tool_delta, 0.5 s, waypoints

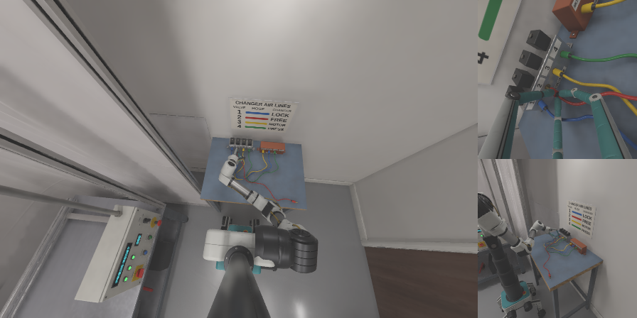R -14 1101 602, 17 66 73, -15 75 -64, 10, tips 0 -14 199, 8 6 200, -8 6 199. Base. Camera 1150, 0 89 45, 100 0 0

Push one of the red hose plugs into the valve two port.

R498499501526502477490i491499497m510498496 B500500500
